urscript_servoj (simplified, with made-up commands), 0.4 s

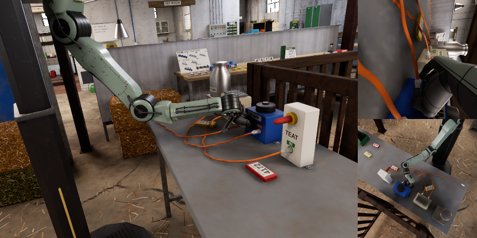R joints 45 32 65 56 -79 -137, 687 -344 47, 72 -22 -66, 30 95 0, 2, tips 22 40 128, 25 70 131, 8 54 76, -13 52 67. Torso joints 680. Base. Camera -130 -1015 482, 51 79 -34, 82 -57 -9
servoj([0.7794, 0.5515, 1.1404, 0.9691, -1.3790, -2.3864])
rq_move(250)
set_thumb([0.022, 0.040, 0.128])
set_index([0.025, 0.070, 0.131])
set_middle([0.008, 0.054, 0.076])
set_ring([-0.013, 0.052, 0.067])
set_torso([0.680])
set_base([0.000, 0.000, 0.0000])

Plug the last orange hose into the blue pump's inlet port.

servoj([0.7815, 0.5453, 1.1489, 0.9691, -1.3822, -2.3861])
rq_move(245)
set_thumb([0.021, 0.038, 0.128])
set_index([0.025, 0.071, 0.130])
set_base([0.000, 0.000, -0.0003])
